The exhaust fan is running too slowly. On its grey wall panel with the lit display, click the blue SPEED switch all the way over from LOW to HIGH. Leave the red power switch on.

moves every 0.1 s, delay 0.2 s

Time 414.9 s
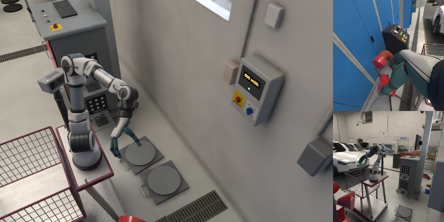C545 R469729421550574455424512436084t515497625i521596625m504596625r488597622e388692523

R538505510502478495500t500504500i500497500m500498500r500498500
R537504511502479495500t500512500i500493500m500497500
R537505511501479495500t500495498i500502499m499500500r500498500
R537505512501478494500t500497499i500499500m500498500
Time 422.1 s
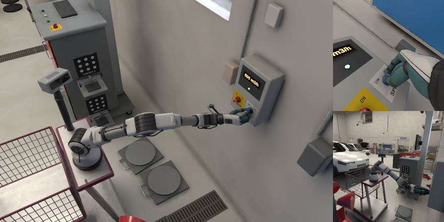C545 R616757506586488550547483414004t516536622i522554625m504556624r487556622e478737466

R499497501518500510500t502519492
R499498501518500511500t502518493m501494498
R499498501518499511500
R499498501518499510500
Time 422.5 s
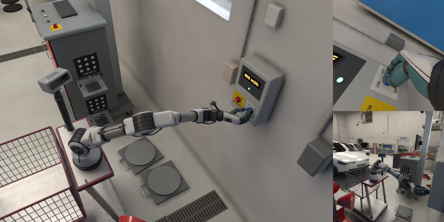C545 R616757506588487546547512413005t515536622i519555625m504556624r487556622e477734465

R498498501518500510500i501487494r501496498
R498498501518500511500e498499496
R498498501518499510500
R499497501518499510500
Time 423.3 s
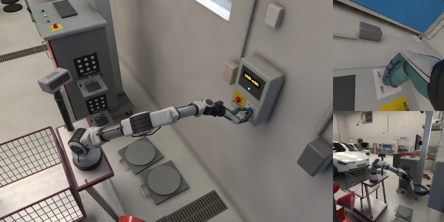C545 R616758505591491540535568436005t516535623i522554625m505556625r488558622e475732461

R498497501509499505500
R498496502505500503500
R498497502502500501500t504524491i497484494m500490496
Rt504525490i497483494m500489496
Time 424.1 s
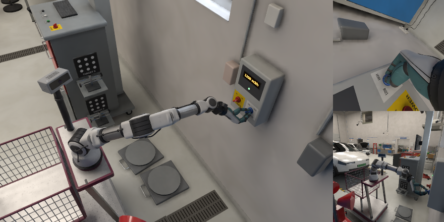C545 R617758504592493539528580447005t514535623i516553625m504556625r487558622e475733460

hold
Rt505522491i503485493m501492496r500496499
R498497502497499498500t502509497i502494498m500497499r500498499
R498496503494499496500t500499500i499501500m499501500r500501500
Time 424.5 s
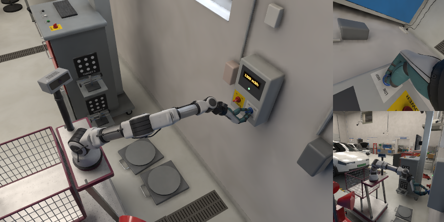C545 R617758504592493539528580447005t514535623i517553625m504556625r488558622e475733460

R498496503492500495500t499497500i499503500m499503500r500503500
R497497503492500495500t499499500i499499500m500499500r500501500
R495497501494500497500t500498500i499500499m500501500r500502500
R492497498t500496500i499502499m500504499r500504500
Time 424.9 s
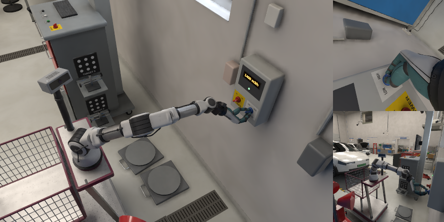C545 R616757505591492540532574441010t514533623i517558626m504559625r487560622e474732461

R487497494t501491501i500515499m500512499r500510500
R481497490499500501500t501497501i502509499m500505499r500504500
R473497485498500502500t501492501i504512500m500509500r500508500
R467497482498501504500t500496500i503503500m501503500r500504500
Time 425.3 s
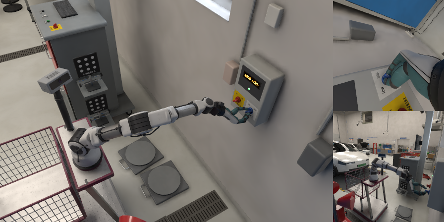C545 R612757503591492540533571438026t515527624i516568625m503568625r487568622e471728459

R464497481498502505500t500492500i503506500m500508500r500508500
R463497481498502505500t500496500i502502500m500503500r500504499e473476485
R466497482498501504500t500493500i501506500m500506500r500506499
R473498485498501503500t500496500i501503500m500503500r500503500
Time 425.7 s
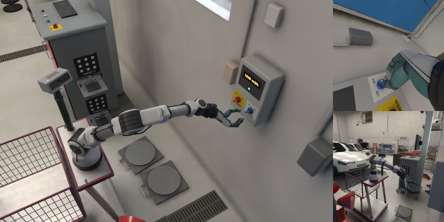C545 R600757496592498539528571436037t515521624i520573625m504573625r487573622e460717452

R481498491498501502500t500493500i500506500m500506500r500506500
R487498494
R493498497
hold
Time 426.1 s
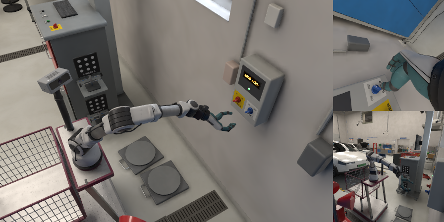C545 R590757491593503537525571434048t515515624i521578625m504578625r487579622e453711450

hold
hold
hold
hold
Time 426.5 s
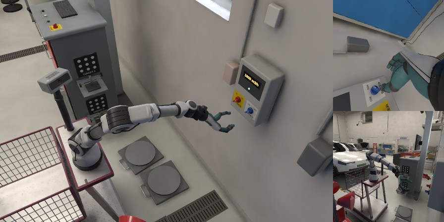C545 R589757490593503537525570434053t515513624i521580625m504580625r487581621e452711450

hold
hold
hold
hold
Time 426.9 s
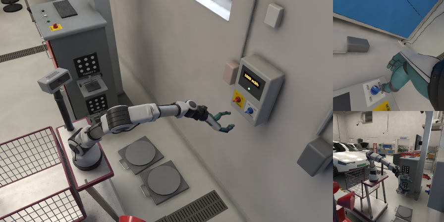C545 R589757490593503537525570433053t515513624i521580625m504580625r487581621e452711450

hold
hold
hold
hold
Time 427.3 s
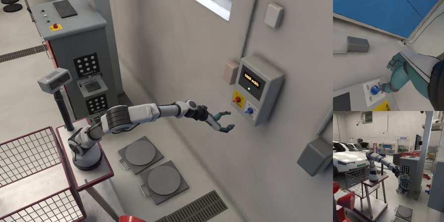C545 R589757490593503537525570433053t515513624i521580625m504580625r487581621e452711450

done
